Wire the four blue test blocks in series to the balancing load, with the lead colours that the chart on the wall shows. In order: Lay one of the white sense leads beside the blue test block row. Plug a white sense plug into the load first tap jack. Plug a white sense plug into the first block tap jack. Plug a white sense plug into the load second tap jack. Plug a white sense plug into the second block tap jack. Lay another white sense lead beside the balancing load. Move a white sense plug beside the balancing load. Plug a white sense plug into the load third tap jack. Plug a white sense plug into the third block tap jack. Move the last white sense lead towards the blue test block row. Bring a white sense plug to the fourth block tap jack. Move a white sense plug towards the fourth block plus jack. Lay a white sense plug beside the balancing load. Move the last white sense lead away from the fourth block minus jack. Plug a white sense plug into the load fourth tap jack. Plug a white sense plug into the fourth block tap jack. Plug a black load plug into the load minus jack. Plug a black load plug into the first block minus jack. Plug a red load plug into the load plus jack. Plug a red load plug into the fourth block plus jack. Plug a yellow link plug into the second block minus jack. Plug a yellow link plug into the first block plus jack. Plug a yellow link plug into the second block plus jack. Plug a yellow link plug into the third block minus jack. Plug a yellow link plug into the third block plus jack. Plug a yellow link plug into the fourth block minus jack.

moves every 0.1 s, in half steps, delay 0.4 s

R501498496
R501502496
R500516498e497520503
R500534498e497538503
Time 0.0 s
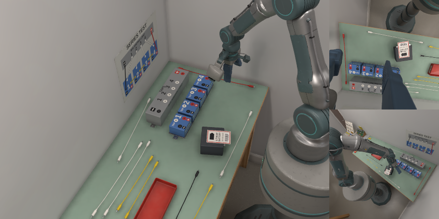C549 R552775536500600501444500417090e588642482

R501548496e497550505
R501550496e495548505
R501544496e497546503
R500540498e498544501
R500534498e500542500
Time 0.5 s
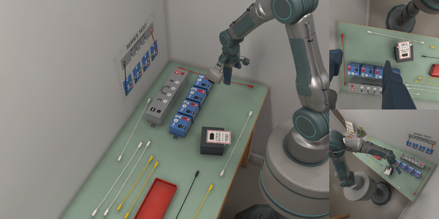C549 R552781537500600500444500417090e588645482

R503524497e503536495
hold
hold
hold
R499500498
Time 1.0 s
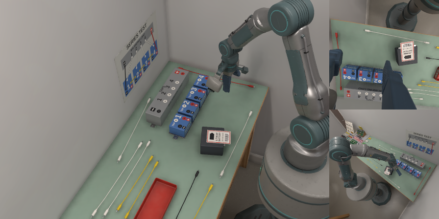C549 R552792536500600500444500417090e587657483

hold
R491504494500498500460
R468516486500496500460
R440528477500498498460
R413540467502510499460
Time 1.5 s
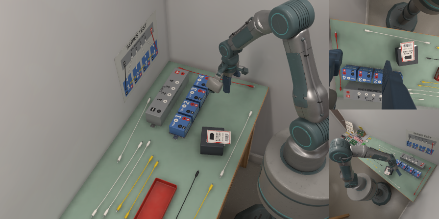C549 R552793536500600501444500417090e588659482

R398548463504524501500
R390554460507542506500
R384554460510556511500
R383556458511562515500
R382556460508564518500
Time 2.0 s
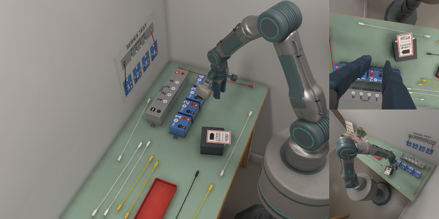C549 R538800532501600501441501419026e580663483

R382556460505566522500
R382556460502568525500
R380558459500568527500
R382558462497568530500
R381562464495568532500
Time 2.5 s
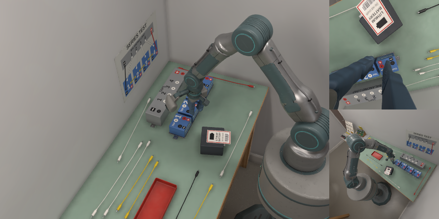C549 R508815522494599509409498458026e560674482

R385564466492564533500
R388566469491554531500
R399566474490540524500
R416562480494522517500
R437556489499508512500
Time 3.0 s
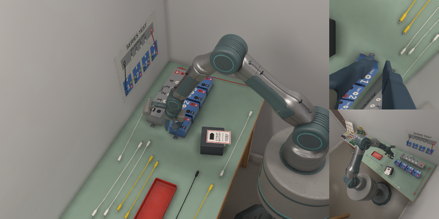C549 R477831512478596515405476517026e542689478

R458546496
R475532500
R489514502
R500502502
hold
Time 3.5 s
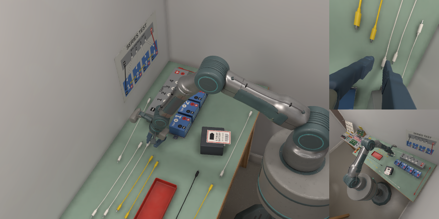C549 R454847507467593517416463541026e528709475

hold
hold
hold
R504496499
R504494499
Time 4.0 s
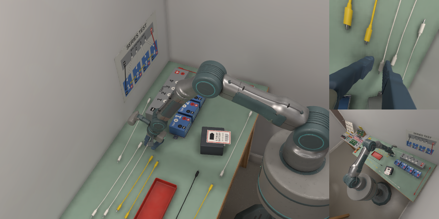C549 R452851507466593517417462540026e526714475

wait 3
R497504505500498500492
R493512511
R493518511
R494520507500500502490
R497522503
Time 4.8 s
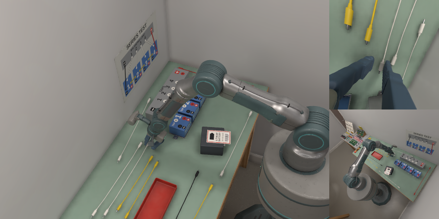C549 R452850507466593517417462540026e526714475

R500522502500500500500
R500514500
R500508500500500500494
hold
R500506500500500502497
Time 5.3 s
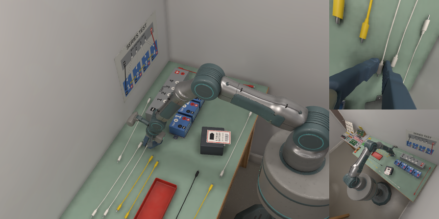C549 R450855509466593516416462540014e525719477

hold
hold
hold
R500474500500500500500
R502440500
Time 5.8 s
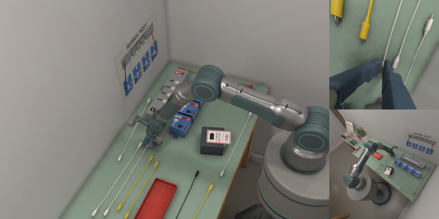C549 R450856509466593516416463540007e525721477

R504398501504494501500
R511376498509484498500
R517362498514468491500
R523362497521454482500
R529370499526442475500
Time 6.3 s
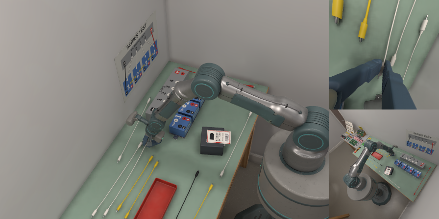C549 R449851509466593516416463540007e526716476

R533380498530436468500
R542390498529434464500
R548396497530434460500
R560404498529436457500
R569410496527438455500
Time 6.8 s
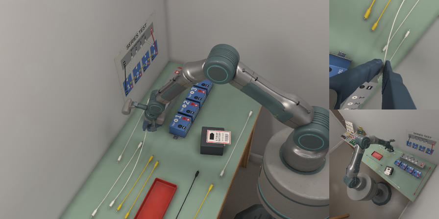C549 R454819509470593520405468506007e536692471

R579422496524440450500
R587432496523442446500
R596448494520446441500
R602460493517448438500
R602474493515450436500
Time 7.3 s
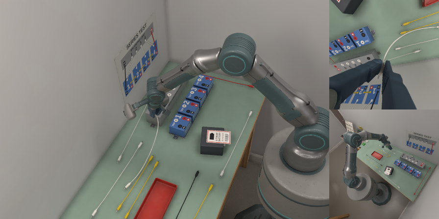C549 R467793508488594532415507448007e547676462

R600484495512452433500
R600492495510456431500
R597494498508458430500
R595500500507462428500
R589508505505464425500
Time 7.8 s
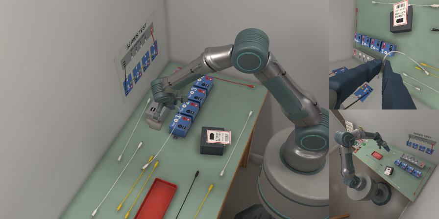C549 R491781506514586549464550422007e554668455

R577522512502468422500
R560534523502472422500
R527550535502474422500
R494560544503476425500
R462562547505478429500
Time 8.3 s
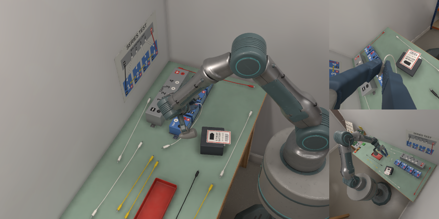C549 R514782506541565564529558424007e551670452

R445560549506478433500
R435560548506482440506
R433562548508488448500
R436560544508492465500
R460540530506496483500
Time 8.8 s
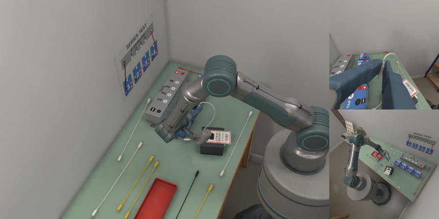C549 R518795515557529577574522437001e530695455

hold
hold
R504496499500500500500
R502500500
R502500500500500500522
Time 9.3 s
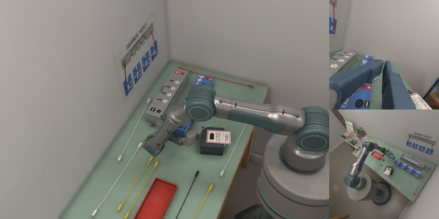C549 R502810525557502582582493444004e517730460

R519494490498506508500
R539488476494516517500
R549486466491528531500
R550490464485540544500
R547496466484550552500
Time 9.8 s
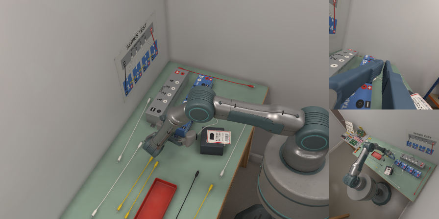C549 R502810526557501582582493443006e517731460

R543502467483554556500
R536516468480556557500
R525530471480556559500
R513542480480556559500
R498548491482556559500
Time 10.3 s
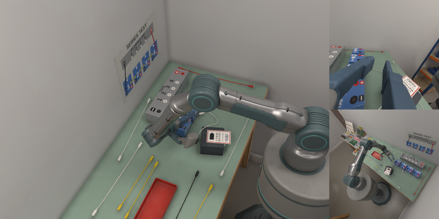C549 R512808518572527564564509424026e522716462

R486550497482554559500
R480550499482554559500
R477548501480554559500
R477544503480554559500
R475544500480554559500
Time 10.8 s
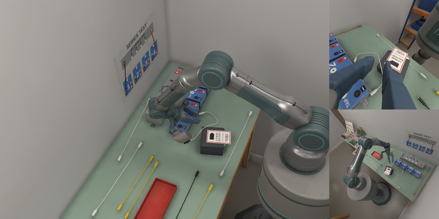C549 R517817512567571520514515402026e532701474

R474542498482554559500
R476542498483550554500
R477540501486544548500
R478544499491534537500
R481552495494524527500
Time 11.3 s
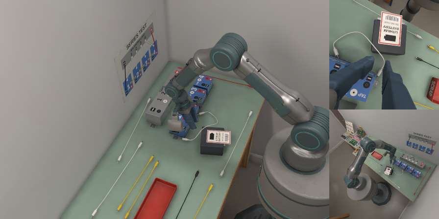C549 R511830512524596483464492407026e544694489

R482554490496514516500
R486548489
R490530489
R497512493
R501500496
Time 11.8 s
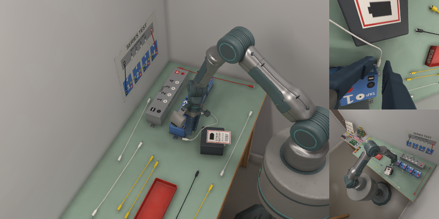C549 R505842512480594471443465426026e550698500

hold
hold
hold
hold
R501498496
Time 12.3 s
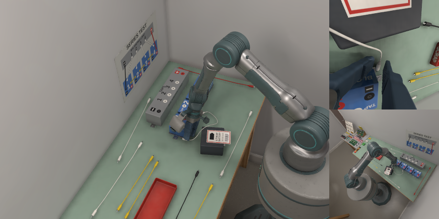C549 R502849511476593471442463428026e548704502

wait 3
R502512500500498500492
R502524500500496500500
R500528498500496500500
R497524495500498500495
R498524491
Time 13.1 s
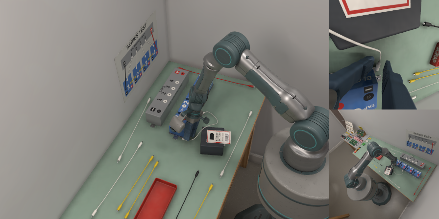C549 R502849510476593471442463428026e548703501

R497524493
R499514496
R499510496500500502495
hold
hold
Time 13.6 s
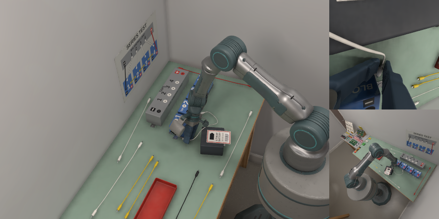C549 R502856510477593470444463426013e545710503

hold
hold
R499510496500500498500
hold
hold
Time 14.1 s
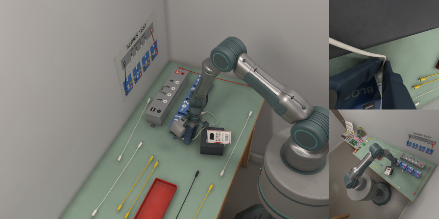C549 R502857510476593470444462426010e545711503

R499480496
R497446493
R499404494
R504382491
R503368488498502500500
R500366482494504499500
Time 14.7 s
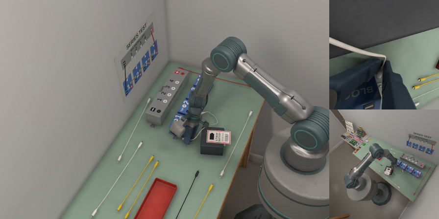C549 R502856510477593470444462426010e545710503

R500364475488512499500
R500364467482520500500
R500366457474528498500
R499370444466536498500
R497380425460542497500
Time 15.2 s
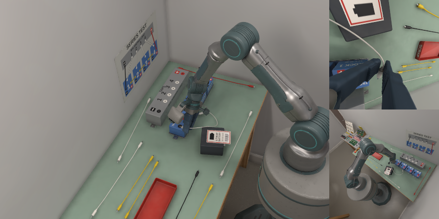C549 R502827508476593470442462428010e554687494

R497390409457546498500
R497414390457548498500
R499438376457548498500
R497468368455548498500
R495492375455546498500
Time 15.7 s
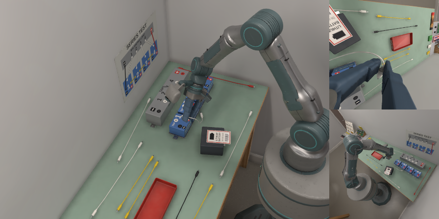C549 R502794495468584457425449457010e568668482

R487528433457546498500
R481556504457548498500
R479568571457548498500
R480562608459548499500
R485552624459548499500
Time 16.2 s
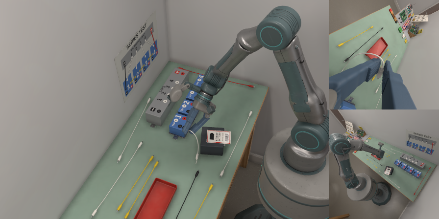C549 R501781465448567446417445512010e575659469

R485548624460550497500
R484550626462550497500
R483552625462548497500
R483554625464546498500
R482558621467542498500
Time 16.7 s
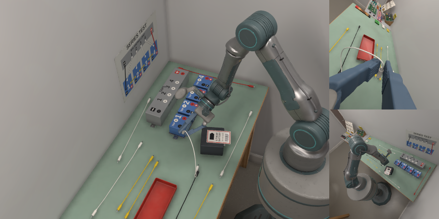C549 R495796481427548451432461562010e564676491

R481562615474532498500
R481566606482524498500
R482566586490516498500
R483562564
R485554538
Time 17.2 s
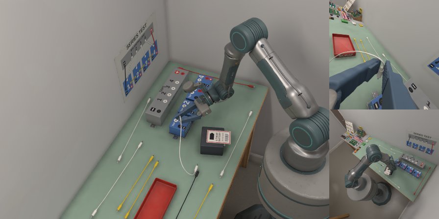C549 R491810514412535469463490593010e564697511

R488544518
R493524504
R496506499500502500500
hold
hold
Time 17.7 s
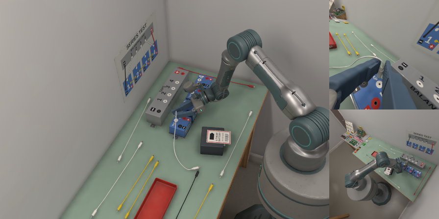C549 R486827534409533476474500597010e563717522

R501498496
hold
hold
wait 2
R500502500
R501506502
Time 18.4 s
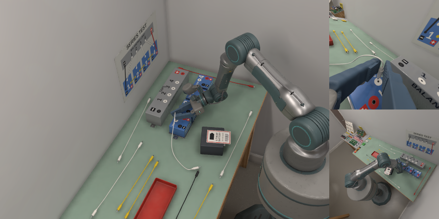C549 R485830535409533477475500597010e562720522

R501510502
R502510500
hold
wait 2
R499504496
R499508496
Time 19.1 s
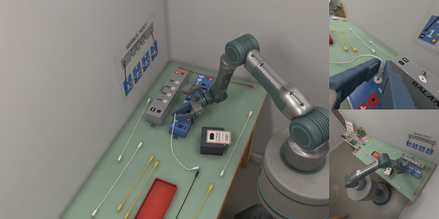C549 R485832536409533477475500597010e562722523

R501508496
hold
R501500496
R501496496500500498510
R501494496500500500507
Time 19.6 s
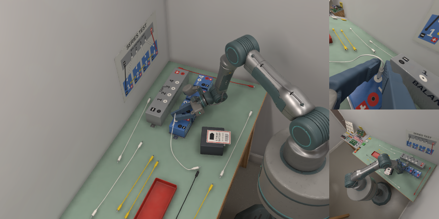C549 R485833536409533477475500597010e562723523

hold
hold
R500496498501500496500
R499498498504500484500
R497500497508498473500
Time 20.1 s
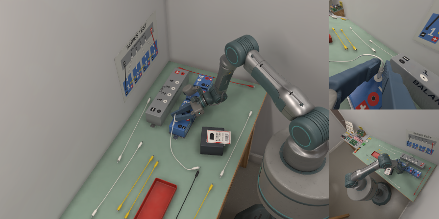C549 R485834536409534477475500597015e562723523

R499500498510498467500
R502500499510500467500
R502498499506502477500
R501498496502500490500
hold
